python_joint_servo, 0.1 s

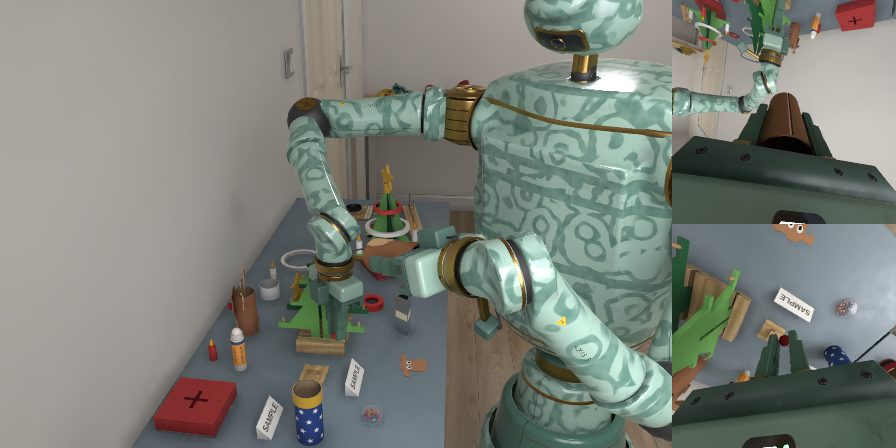R joints 99 47 -118 116 100 -78 95, 412 -217 861, 0 -1 -100, 2 100 -1, 14. L joints 46 14 -18 108 119 -100 -3, 464 10 1118, 0 -95 -30, 100 0 -1, 45. Torso joints 325. Base. Camera 922 559 1484, -51 -76 -40, -82 57 -4
right.servo_j([1.722, 0.813, -2.059, 2.017, 1.741, -1.357, 1.656])
right.gripper.move(0.014)
left.servo_j([0.804, 0.243, -0.312, 1.888, 2.077, -1.752, -0.057])
left.gripper.move(0.045)
torso.move(0.325)
base.move(0.000, 0.000, 0.000)

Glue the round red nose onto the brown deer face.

right.servo_j([1.686, 0.772, -2.102, 2.142, 1.622, -1.346, 2.061])
right.gripper.move(0.011)
left.gripper.move(0.042)
